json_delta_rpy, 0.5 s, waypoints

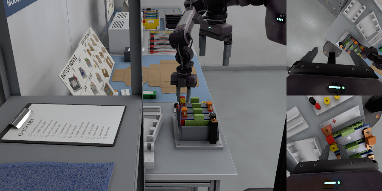R 419 -287 141, 0 1 -100, -62 78 1, 32. L 511 -5 439, 0 0 -100, 0 -100 0, 110. Base. Camera 1296 849 829, -46 -78 -42, -86 51 -2

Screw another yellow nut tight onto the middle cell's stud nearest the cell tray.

{"right": {"position": {"x": -2.9, "y": -4.5, "z": 18.6}, "rotation": {"roll": -0.3, "pitch": 0.3, "yaw": 4.1}}, "left": {"position": {"x": 0.8, "y": -0.3, "z": -0.5}}, "base": {"forward": 0.1, "left": -0.1, "turn_left": 0.0}}
